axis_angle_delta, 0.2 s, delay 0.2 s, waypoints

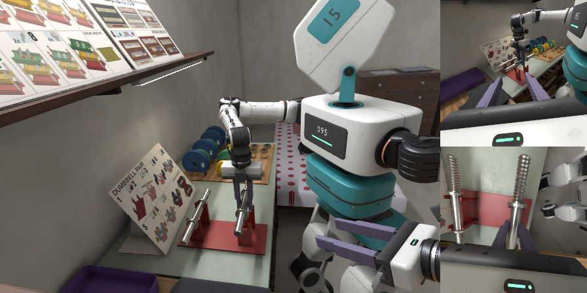R 404 -53 148, 0 0 -100, -87 49 0, 27. L 325 285 285, 36 -88 -30, -93 -38 0, 64. Base. Camera 638 640 695, -22 -89 -40, -96 28 -10

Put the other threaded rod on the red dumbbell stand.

right position: 0.0 0.0 0.4; rotation: -0.69 0.41 0.60 0.2; gripper: 1.4
left position: -0.1 0.0 0.0
base: 0.0 0.0 0.0
